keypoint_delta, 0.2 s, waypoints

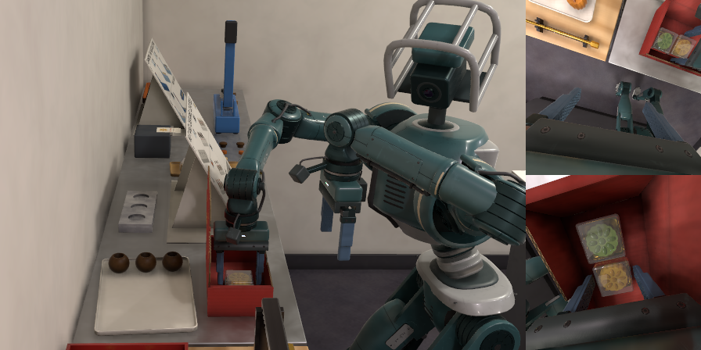R -16 728 1377, 0 100 0, -100 0 -7, 68. L 155 557 1218, -2 100 0, -17 0 99, 110. Base. Camera 1633, 2 34 94, 100 -5 0

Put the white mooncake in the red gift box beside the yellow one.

R501464503507500498493500498 L500500499500499502500501502 B500500500
